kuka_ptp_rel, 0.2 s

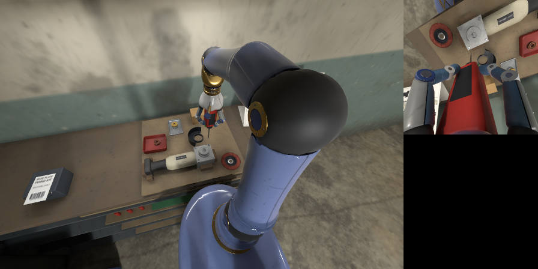R joints 4 3 3 109 0 68 -37, 430 -9 238, 2 0 -100, 82 57 2, 40, tips 0 -31 145, 22 13 146, -24 15 146. Torso joints 579. Base. Head -14 52. Camera 13 132 697, 60 -15 -78, -25 -97 0

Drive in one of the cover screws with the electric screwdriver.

PTP_REL {A1 -0.10, A2 -2.24, A3 -0.11, A4 2.56, A5 0.12, A6 -0.61, A7 4.17}
GRIP(25.2)
SET_index({index_x -0.5, index_y 1.2, index_z 0.0})
SET_middle({middle_x -0.5, middle_y -1.5, middle_z 0.0})
